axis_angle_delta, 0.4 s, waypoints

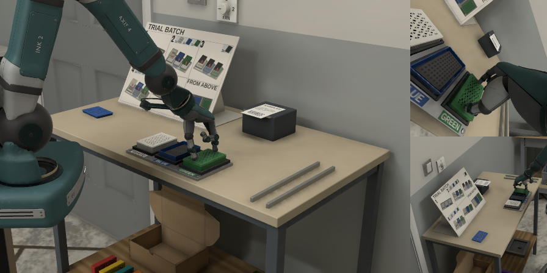R 440 216 46, 16 -15 -97, 70 72 0, 40, tips 15 9 124, 15 84 125, 6 44 74. Base. Camera 405 -1102 581, 3 94 -35, 100 -3 0

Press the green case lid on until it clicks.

position: -0.1 -0.1 -1.2; rotation: -0.20 0.95 0.26 0.2; gripper: 4.4; thumb: 0.0 -0.3 0.1; index: 0.1 0.3 0.1; middle: 0.0 0.0 0.0
